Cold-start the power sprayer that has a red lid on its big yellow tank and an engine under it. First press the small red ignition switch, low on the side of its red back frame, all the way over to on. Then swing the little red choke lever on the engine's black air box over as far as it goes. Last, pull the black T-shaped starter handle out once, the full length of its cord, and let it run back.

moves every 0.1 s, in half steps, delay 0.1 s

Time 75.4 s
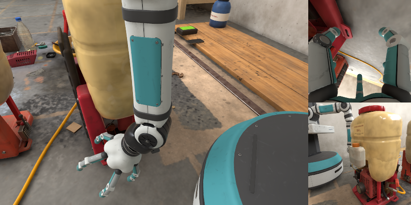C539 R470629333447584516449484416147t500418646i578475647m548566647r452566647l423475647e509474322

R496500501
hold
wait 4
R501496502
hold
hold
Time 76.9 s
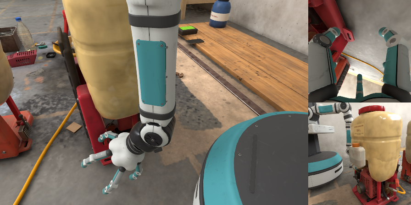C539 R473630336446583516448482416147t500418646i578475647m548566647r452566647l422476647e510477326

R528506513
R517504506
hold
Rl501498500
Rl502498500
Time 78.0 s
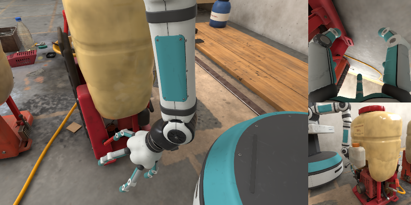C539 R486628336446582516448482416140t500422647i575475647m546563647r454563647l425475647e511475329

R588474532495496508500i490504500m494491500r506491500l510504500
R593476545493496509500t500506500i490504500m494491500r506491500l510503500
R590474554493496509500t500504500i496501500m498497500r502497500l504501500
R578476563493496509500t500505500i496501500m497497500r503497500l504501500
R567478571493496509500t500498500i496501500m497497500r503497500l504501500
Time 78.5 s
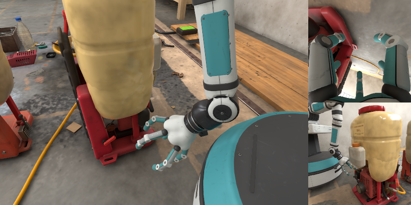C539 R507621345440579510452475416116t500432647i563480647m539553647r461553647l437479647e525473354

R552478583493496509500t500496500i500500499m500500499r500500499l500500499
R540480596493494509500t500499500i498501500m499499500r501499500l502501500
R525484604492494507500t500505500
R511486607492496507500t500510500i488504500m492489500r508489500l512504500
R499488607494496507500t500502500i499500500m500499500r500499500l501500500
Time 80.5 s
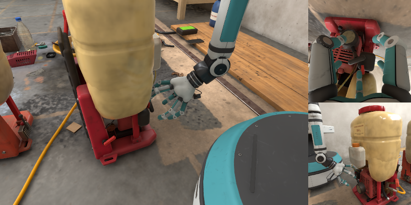C539 R510616390429570496463458417109t500437647i559481647m537551647r462550647l441480647e560471380

R508502480r501502500
R505502490
R502500495
hold
Rr502502500
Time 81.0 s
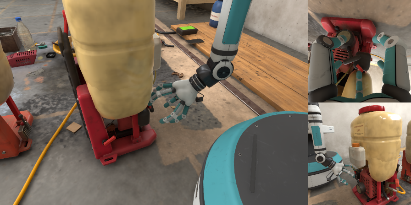C539 R512617386429570496463458417110t500437647i559481647m537551647r461551647l441480647e560471380

R503496501r503502500
R510490509
R515486518498498501500t500501500i499501500m499499500r502501500l502501500
R511488519497498503500t500505500i495502500m497496500r500499500l505502500
R504492516495496508500t500508500i492503500m495493500r499499500l508503500
R495498510491494512500t500511500i489503500m494491500l510503500
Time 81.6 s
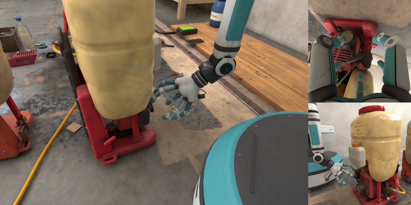C539 R514615389428570495464457417108t500438647i558481647m536550647r464553647l442481647e563470381

R488504509490494514500t500511500i489503500m493491500l511504500
R485506506489494517500t500511500i489504500m493490500l511504500
R485506506489492517500t500511500i490504500m493491500l511504500
R485506506489492517500t500507498i490503498m494492498r508489499l509503498
R487506505488494515500t500501500i499500500m499499500r501499500l501500500
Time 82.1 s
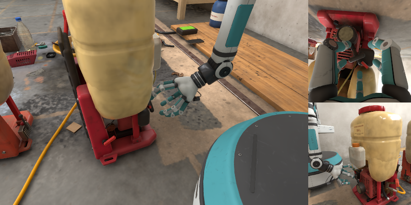C539 R511616391421559484476445420087t500455647i543486647m527537647r463552647l457486647e566479384

R489506504490496514500t500502500i499500500m499499500r501497500l501500500
R491504503493496511500i500500501r501498501l500500501
R494502502496496508500t500502500r504494500
R496500501498498505500r506492500
Rr507491500
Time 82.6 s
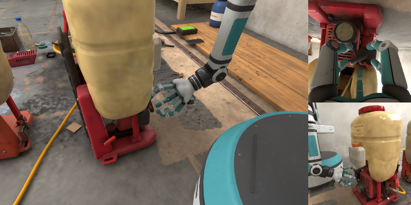C539 R508617392416548476486437424076t500459647i539487647m524534647r467545647l460487647e568488384

Rr507490500
R500498500t500508498i489504497m493491497r506492498l511503497
Rt500499500i500500499m500499500r503495500l501500500
R497498499t500501500i499500500m500500501r500499500l501500500
R490504497t500501501i500500501m500500501r501498501l500500501
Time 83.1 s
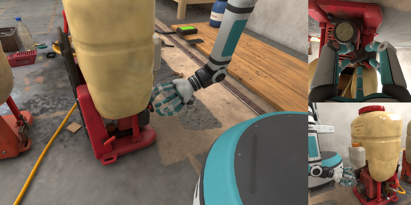C539 R507617392415547475487436424059t500463646i534489645m521529645r476533646l466489645e568489384

R483508495t500504500m498497500r503497500l503501500
R480510492t500504500i496501500m497496500l504501500
R480510492t500505500i496501500m497496500r503496500l504501500
R486504497i496501500m498496500r503496500l504501500
Rt500504500i496501500m497496500l504501500
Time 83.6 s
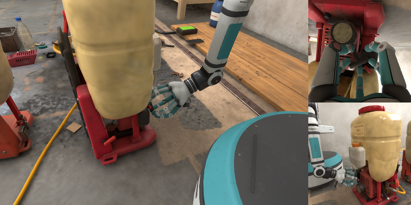C539 R503620391415547475487436424054t500466646i533489646m520528647r478530646l468489646e565492383

Rt500504500i496501500m499500500r503496500l504502500
Rt500504500i496501500m500501499r503496500l504502500
R499496503t500504500i496502500m500501499r503496500l504502500
Rt500504500i496502500r503496500l504501500
R498496501t500504500i496502500r500499500l504501500
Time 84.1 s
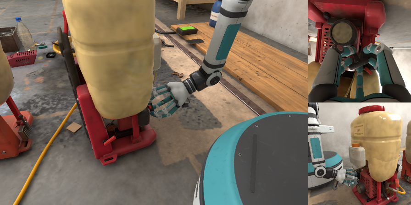C539 R502620391415547475487436424046t500472646i527491646m521528647r482525647l473492646e564492383

R498496501t500504500i496501500m499500500r499500500l504501500
R498494501t500504500i496501500l504501500
Rt500504500i496501500l504501500
Rt500504500i496501500m499500500l504502500
R500496500t500504500i496501500l504502500
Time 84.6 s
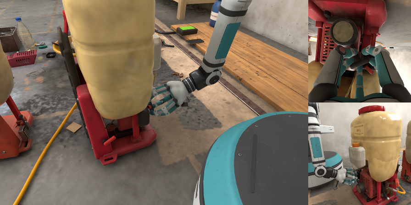C539 R502619391415547475487436424042t500478646i522493646m521529647r482525647l478492646e564491383

Rt500504500i496501500l505502500
Rt500504500i496502500l505502500
Rt500504500i495502500l505503500
R499496498t500505500i495502500l501501499
Rt500505500i495501500l500501499
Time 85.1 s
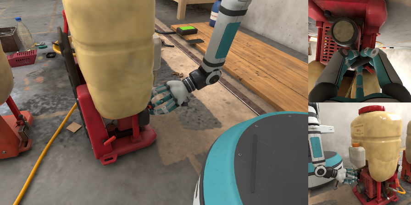C539 R502619391415547475487436424039t500484646i516495647m521529647r482525647l482493648e564491383

R497498499t500505500i495501500
Rt500499500i495502500
Ri495502500
Rt500499499i494502500
Ri493502502
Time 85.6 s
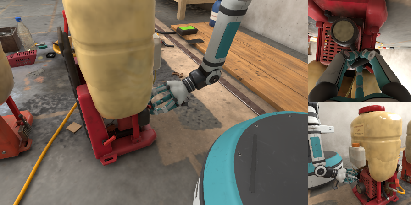C539 R502619391415547475487436424037t500486647i510497647m521529647r482525647l482493647e564490383

Rt500511494i486504490m491488494r509488494l514506492
Rt500520488i473508476m483476486r517477485l526511482
R499496498t500525483i465510462m478469479r521471478l534513473
R508482493i467509467m480470480r518474480
R517466487i468508469
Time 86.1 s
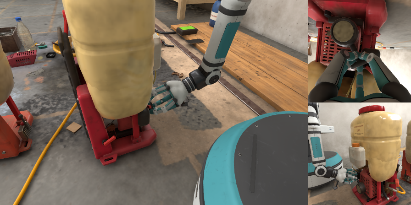C539 R502619391415547476486436424031t500488646i507499647m518528646r486521645l485494646e564490383

R530444478i468508470r517474480
R540426470m482470480
R549410465
R552406462
R552404462
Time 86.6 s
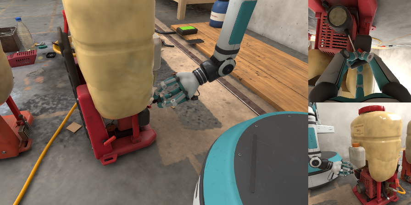C539 R511604385416548477485437424030t500488646i506499646m518527646r486521645l485493646e568473384

R553406464
R553406464
R553402464
R553400464
R553402464i468508470m483470480r516474480l531514474
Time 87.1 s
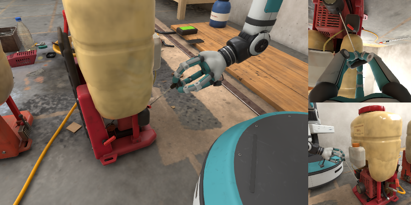C539 R525580374416549477484437424030t500488646i506499646m518527646r486520645l485493646e579448379

R553400464
R553400464
R553400464t500525483i468510470m480471480r518475480l532513474
R553402464
R552402466
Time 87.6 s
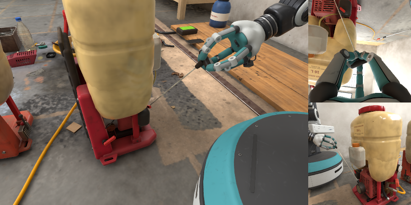C539 R539555364416549477484437424030t500488646i507498646m518526646r486520645l485492646e592424364

R548408468
R536428476
R524450485
R514468493
hold
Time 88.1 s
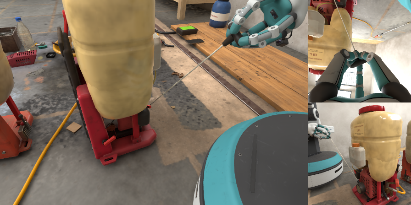C539 R549537357416549477484437424029t500487646i507497646m516526646r486519645l485492646e599408345

Rm491477485r512478483l527516476
Ri467513468
R500494500
R493504505
R485520512
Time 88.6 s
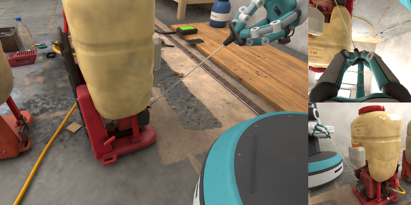C539 R550536357416548476485437424019t500488646i508495647m506521642r492517643l489490645e599408345

R472544523
R459566532
R449586536
R446592539
R448590538
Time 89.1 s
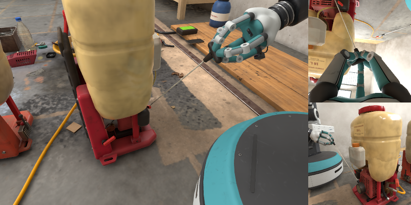C539 R540552363415547476486436424019t500489646i508495647m506521642r492518643l489491645e594422363

R449586536
R447588536
R447590536
R447590536
R447590536t500523483i467512469
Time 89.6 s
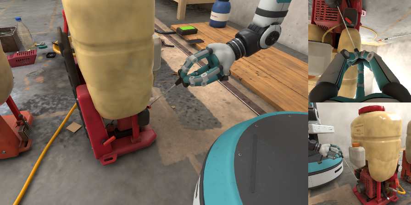C539 R525577374415547476487436424019t500489645i508496647m506522642r492518643l489491644e581447379

R447590536
R447590536
R447590536
R448588534
R455576529
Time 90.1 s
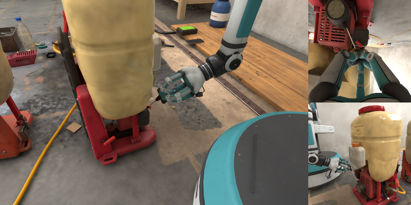C539 R511602385415547475487436424019t500490645i508496647m506522642r492518643l489491644e569473384

R463562522t500518488i474509478m495482489r509482487l521512483
R472546517t500506496i490503494m498493497r503493496l508504495
R480534509t500499500i501500500m501500500r500499500l499500500
R489518504m501501500r499500500
Rt500500499i501500500l499500500
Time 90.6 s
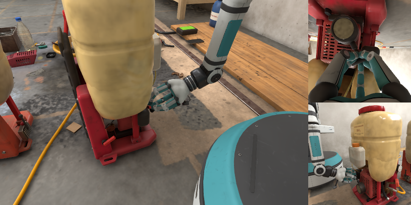C539 R503617391415546475487436424020t500489645i508496647m506522642r491519643l489491645e564490383

Rt500500499m501500500r500499499
Rt500498500i503498500m503501501r498500500l498499500
Rt500492500i509497499m508505502r493505501l493500500
Rt500487501i517495499m513511503r488510503l489500501
R501506497t500484501i522493499m518515503r484514503l486500501
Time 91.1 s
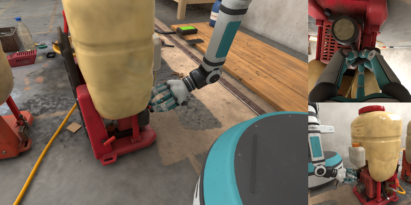C539 R502618391415546475488436424029t500484646i512495647m508526643r489523643l485490645e564490383

Rt500485501i518495500m522514502r488512502l485498501
R504502499t500487500i514496501m514509501r491510501l486497501
Rt500488500i511497501m508506501r493508501l487497501
R504500501t500491500i508498500r495506500l490498500
Rm501501500r498503500l494499500
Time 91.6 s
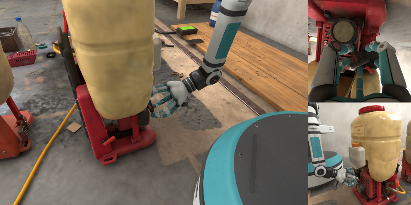C539 R502619391415547475487436424075t500462647i536488646m531542646r472539647l465488647e564491383

R502500499i503499500m499500500
R502500499m499499500r501499500
R504500499m498498500r501498500
R509496501m498497500r502497500
R516490503r502497500
